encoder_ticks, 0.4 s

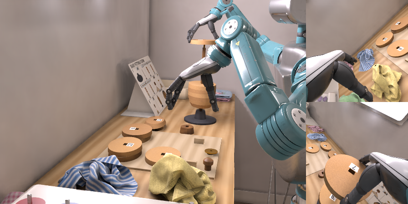R joints 97 74 -35 73 100 -105 -10, 459 -491 1167, -4 25 -97, 93 35 5, 96, tips 16 -20 119, 21 115 120, 4 111 122. L joints 57 66 -6 138 76 -109 49, 409 319 1052, 0 0 -100, -100 0 0, 96, tips 15 12 123, 21 -106 124, 4 -106 125. Torso joints 232. Base. Camera 313 1260 1289, 21 -95 -24, -98 -22 2
3155,2891,1654,2883,3185,856,1936,96,16,-20,119,21,115,120,4,111,122,2692,2803,1975,3616,2909,809,2601,96,15,12,123,21,-106,124,4,-106,125,232,0,0,2048

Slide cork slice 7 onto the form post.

3130,2905,1655,2897,3198,875,1933,96,15,-2,123,20,102,124,5,105,123,2691,2803,1975,3616,2909,810,2600,96,15,12,123,21,-106,124,4,-106,125,232,0,0,2048
